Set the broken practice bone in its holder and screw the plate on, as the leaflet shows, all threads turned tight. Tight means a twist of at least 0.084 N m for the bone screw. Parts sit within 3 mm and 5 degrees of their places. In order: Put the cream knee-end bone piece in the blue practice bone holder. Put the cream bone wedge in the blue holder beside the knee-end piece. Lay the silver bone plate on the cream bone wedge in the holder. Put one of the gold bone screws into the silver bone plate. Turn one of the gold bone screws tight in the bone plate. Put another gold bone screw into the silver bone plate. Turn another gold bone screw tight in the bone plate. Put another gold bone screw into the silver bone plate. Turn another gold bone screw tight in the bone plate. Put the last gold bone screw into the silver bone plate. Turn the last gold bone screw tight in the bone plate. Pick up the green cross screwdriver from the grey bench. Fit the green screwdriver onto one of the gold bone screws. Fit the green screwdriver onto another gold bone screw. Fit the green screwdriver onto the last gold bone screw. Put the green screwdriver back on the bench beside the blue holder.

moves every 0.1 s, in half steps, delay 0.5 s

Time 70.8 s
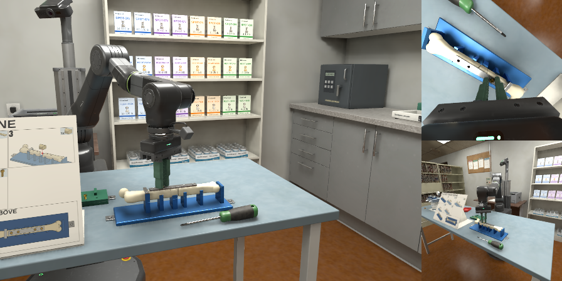C512 R468577456499600500447499415014e416494529

R498498500500456500500
R498498500500416500500
R498498500500398500500
R498498500502396500500
R498498502502396500500
R496498501500394498500
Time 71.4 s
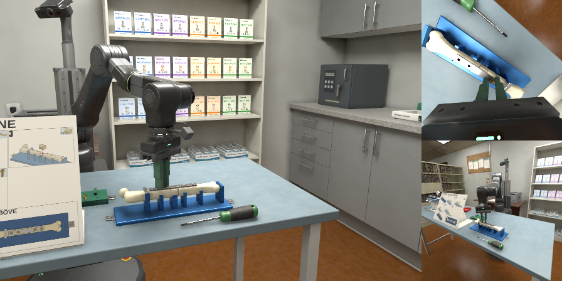C512 R468577456499600500459500409014e416494529

R496498501500394498500
R498498500500394500500
R498498502500394500500
R498498502500396500500
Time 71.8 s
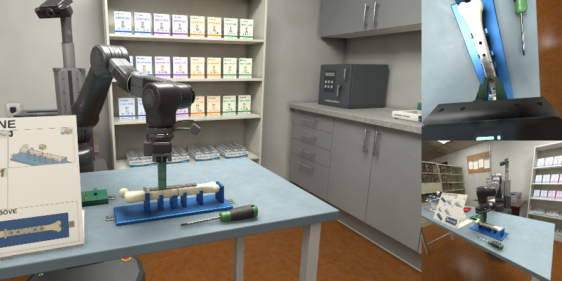C512 R468577456499600500535501406014e416494529

R496498501500396500500
R498498500500394500500
R498498502500394500500
R498498502500402500500
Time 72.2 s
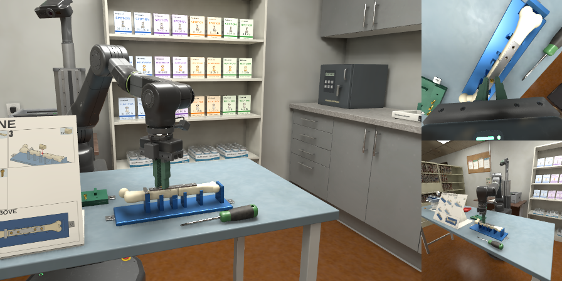C512 R468577456500600500592500461014e416494529

R498498500500440500500
R498498500500480500500
hold
R497498503500500500487
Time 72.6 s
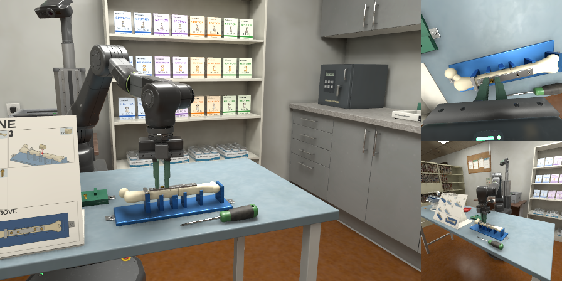C512 R468577456500600500592500538014e416494529

hold
R498498500
hold
hold
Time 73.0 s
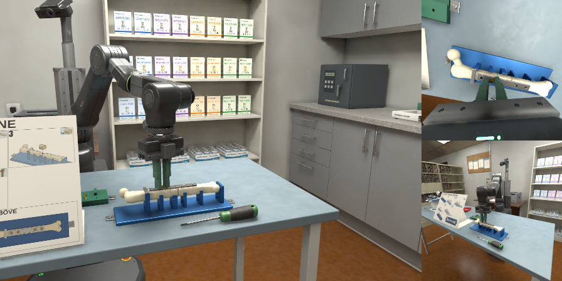C512 R468577456500600500579500561014e416494529

hold
R498498500500544500500
R498498500500588500500
R498498500498604498500
R498498500498606498500
